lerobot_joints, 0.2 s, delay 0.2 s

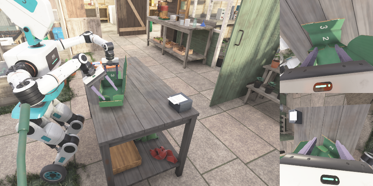R joints 102 59 -90 122 -105 81 -42, 502 -232 163, 51 3 -86, -82 -27 -50, 84. L joints 100 28 -99 87 -80 86 -32, 502 126 87, 0 -1 -100, 100 0 0, 76. Torso joints 247. Base. Camera 581 -1070 689, 11 84 -54, 99 -13 1
{"right_j1.pos": 102.3, "right_j2.pos": 59.1, "right_j3.pos": -89.5, "right_j4.pos": 122.1, "right_j5.pos": -105.5, "right_j6.pos": 80.8, "right_j7.pos": -41.7, "right_grip.pos": 66, "left_j1.pos": 100.3, "left_j2.pos": 28.4, "left_j3.pos": -98.9, "left_j4.pos": 87.0, "left_j5.pos": -80.2, "left_j6.pos": 86.3, "left_j7.pos": -32.4, "left_grip.pos": 59, "t1.pos": 247.4, "forward.pos": 0.0, "left.pos": 0.0, "turn_left.pos": 0.0}

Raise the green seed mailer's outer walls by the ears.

{"right_j1.pos": 97.6, "right_j2.pos": 66.4, "right_j3.pos": -88.8, "right_j4.pos": 124.2, "right_j5.pos": -112.8, "right_j6.pos": 76.2, "right_j7.pos": -22.5, "right_grip.pos": 66, "left_j1.pos": 99.3, "left_j2.pos": 28.0, "left_j3.pos": -99.6, "left_j4.pos": 86.4, "left_j5.pos": -80.8, "left_j6.pos": 85.7, "left_j7.pos": -32.7, "left_grip.pos": 55, "t1.pos": 246.6, "forward.pos": 0.1, "left.pos": 0.2, "turn_left.pos": 0.0}
